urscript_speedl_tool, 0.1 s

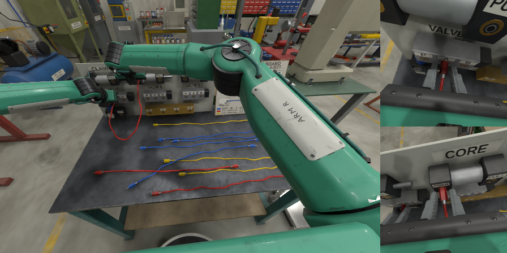R -246 300 618, -7 71 70, 99 -1 10, 26. L -397 406 604, -6 71 70, 99 -1 10, 26. Base. Head -6 44. Camera 1363, 0 70 72, 100 0 0

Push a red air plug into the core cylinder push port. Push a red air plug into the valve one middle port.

speedl(in_tool([0.000, 0.000, 0.000, 0.00, 0.00, 0.00]), a=5) # right
rq_move(196) # right
speedl(in_tool([0.009, 0.008, -0.006, 0.00, 0.00, 0.00]), a=5) # left
rq_move(196) # left
set_base([0.000, 0.000, 0.00])
set_head([0.00, 0.00])
